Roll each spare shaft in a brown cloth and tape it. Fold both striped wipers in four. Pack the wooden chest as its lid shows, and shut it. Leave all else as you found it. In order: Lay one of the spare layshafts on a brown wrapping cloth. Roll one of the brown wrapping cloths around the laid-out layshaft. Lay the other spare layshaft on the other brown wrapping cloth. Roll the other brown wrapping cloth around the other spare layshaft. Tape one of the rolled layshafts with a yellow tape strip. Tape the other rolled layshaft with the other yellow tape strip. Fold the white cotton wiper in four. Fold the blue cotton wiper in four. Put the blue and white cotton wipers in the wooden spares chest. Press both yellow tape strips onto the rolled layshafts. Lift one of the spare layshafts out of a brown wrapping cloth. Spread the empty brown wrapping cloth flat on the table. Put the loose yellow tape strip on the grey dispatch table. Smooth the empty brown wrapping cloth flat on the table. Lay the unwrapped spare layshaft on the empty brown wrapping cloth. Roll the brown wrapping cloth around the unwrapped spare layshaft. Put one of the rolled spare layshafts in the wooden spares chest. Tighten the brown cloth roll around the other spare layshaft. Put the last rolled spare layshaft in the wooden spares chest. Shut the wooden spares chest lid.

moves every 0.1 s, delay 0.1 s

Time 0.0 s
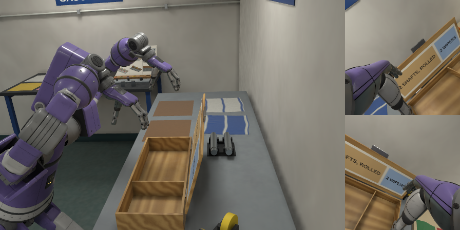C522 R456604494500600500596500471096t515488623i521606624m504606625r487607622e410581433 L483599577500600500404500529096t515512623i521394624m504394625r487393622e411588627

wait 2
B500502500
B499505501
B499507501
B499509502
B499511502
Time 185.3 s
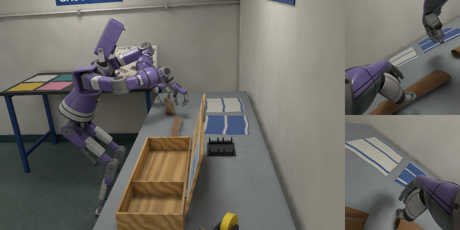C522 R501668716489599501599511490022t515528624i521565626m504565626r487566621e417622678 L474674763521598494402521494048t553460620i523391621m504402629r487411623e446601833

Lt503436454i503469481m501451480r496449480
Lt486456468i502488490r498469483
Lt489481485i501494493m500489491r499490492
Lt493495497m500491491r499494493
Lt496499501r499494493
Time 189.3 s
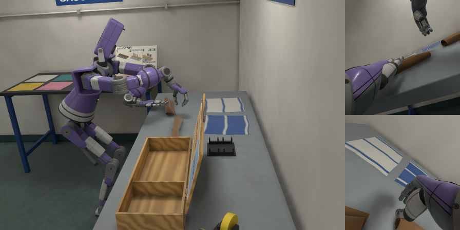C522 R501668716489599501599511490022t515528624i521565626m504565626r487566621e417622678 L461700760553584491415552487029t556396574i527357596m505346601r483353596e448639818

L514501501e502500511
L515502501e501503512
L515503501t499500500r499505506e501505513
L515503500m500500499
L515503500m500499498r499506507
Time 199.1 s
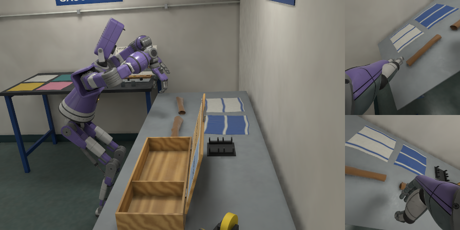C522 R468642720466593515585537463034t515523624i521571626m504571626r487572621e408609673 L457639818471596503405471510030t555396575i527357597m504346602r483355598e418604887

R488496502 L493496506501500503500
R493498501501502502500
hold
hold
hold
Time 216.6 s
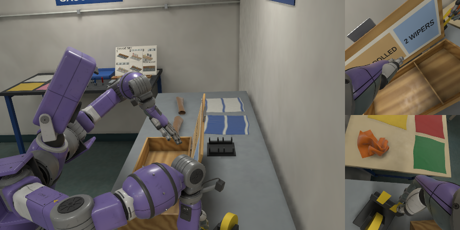C522 R511663428537577552455564438000t515538625i522550626m504549626r487551622e439616385 L471637528466594503406466507030t555396575i527357597m504346602r483355598e433604594

Rt501516494i498492497m501495497
Rt503528488i498484494m501491495
Rt504535482i498479490m501487493
Rt505534483
hold
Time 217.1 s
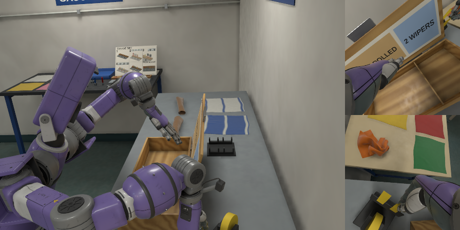C522 R511663428537577552455564438000t514540625i518551626m504548626r487547622e439616385 L471637528466594503406466507030t555396575i527357597m504346602r483355598e433604594

Rm499489494
hold
R500500500
R501499501
R502498503
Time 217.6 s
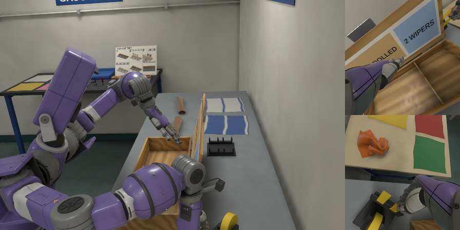C522 R511663428537577552455564438000t516540625i521551626m504546626r487547622e439616385 L471637528466594503406466507030t555396575i527357597m504346602r483355598e433604594

R503497504
R504496505
R505494506
R505493506
R504493506
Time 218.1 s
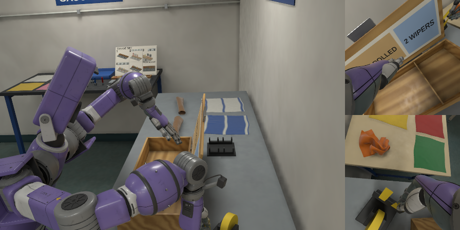C522 R513662430537577552455564438000t516540625i521551626m504545625r487547622e441615388 L471637528466594503406466507030t555396575i527357597m504346602r483355598e433604594

R504492506
R504492505
R503491504
R502490503
R501490501
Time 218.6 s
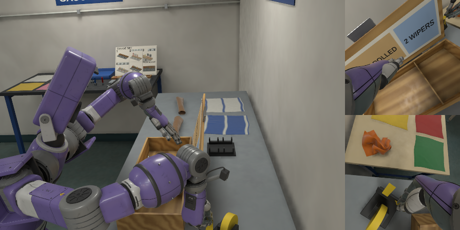C522 R515657433537577552455564438000t516540625i521551626m504545625r487547622e443613391 L471637528466594503406466507030t555396575i527357597m504346602r483355598e433604594

R499491499
R498491497
R497491496
R497493495
R496494496
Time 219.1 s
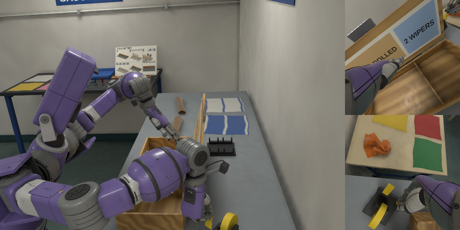C522 R514653432538577552455564438000t516540625i521551626m504545625r487547622e442611391 L471637528466594503406466507030t555396575i527357597m504346602r483355598e433604594

R497496496
R498497497
R499498498
hold
hold
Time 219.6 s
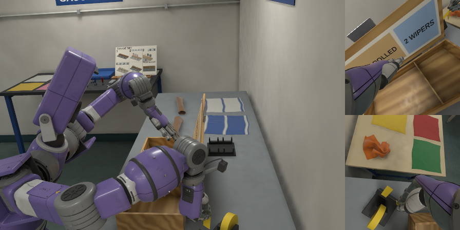C522 R513651431537577552455564438000t516540625i521551626m504545625r487547622e441610390 L471637528466594503406466507030t555396575i527357597m504346602r483355598e433604594

hold
R497499498499498500500
R495497496499495500500
R492495493499491500500
R490493492498488501500
R487492491498485501500e492494493
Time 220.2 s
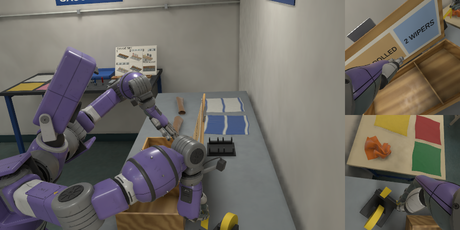C522 R511650429534577554459564435000t516540625i521551626m504545625r487547622e440610388 L471637528466594503406466507030t555396575i527357597m504346602r483355598e433604594

R486491492498483501500e490494492
R486491492497481501500e491495493
R486492494497481501500
R487493496497482501500
R487493497497482501500
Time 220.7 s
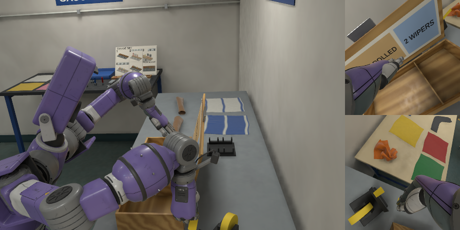C522 R504646425516580558480560422000t516541625i521551626m504545625r487547622e436608384 L471637528466594503406466507030t555396575i527357597m504346602r483355598e433604594

R488493498498482501500
R488494500498482501500
R488496502497482500500
R488497504497481499500
R488497506497482499500
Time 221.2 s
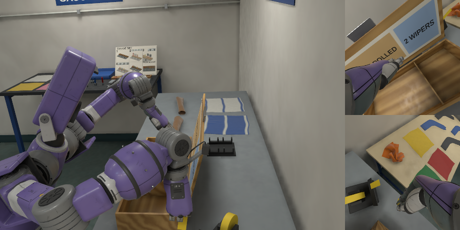C522 R496642424495583555509555417000t516541625i521551626m504545625r487547622e433607382 L471637528466594503406466507030t555396575i527357597m504346602r483355598e433604594

R488497508496482499500
R488497511496482499500
R489497512497482498500
R489497514497482498500e498495500
R489498515497481499500e498493501
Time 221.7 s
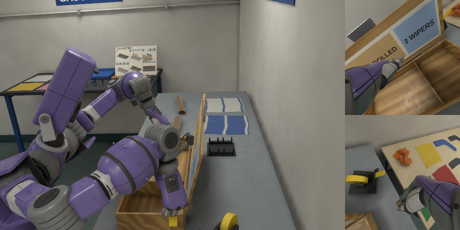C522 R489641429481587546537550421000t516541625i521551626m504545625r487547622e432606381 L471637528466594503406466507030t555396575i527357597m504346602r483355598e433604594

R490498516497481499500e501495503
R491498517497482499500
R491498518497482498500
R492498518497482498500
R493499517497482498500
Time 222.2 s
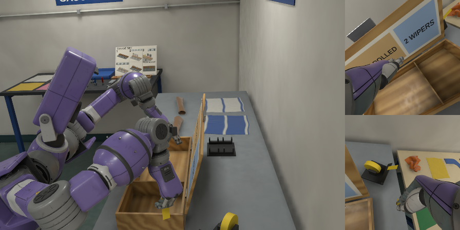C522 R483640436471590533562544435000t516541625i521551626m504545625r487547622e433604383 L471637528466594503406466507030t555396575i527357597m504346602r483355598e433604594

R494500517497482499500
R495500518498482499500
R495501519499482498500
R496501519500482498500
R497502521500482498500
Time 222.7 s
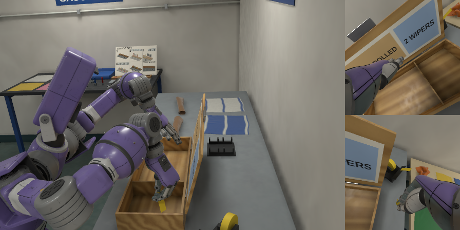C522 R480640444466592520580540454000t516541625i521551626m504545625r487547622e435604385 L471637528466594503406466507030t555396575i527357597m504346602r483355598e433604594

R498503522499482498500
R498504523499482497500
R498504521500484498500e507497509
R499503519500485498500
R500502514499489499500
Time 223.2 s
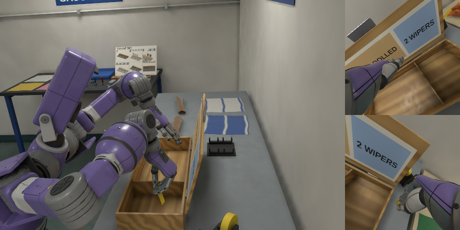C522 R478642456465593507592536483000t516542625i521552626m504545624r487547622e439603390 L471637528466594503406466507030t555396575i527357597m504346602r483355598e433604594

R500502511499492499500
R500501506
hold
R500500500501500500500
hold
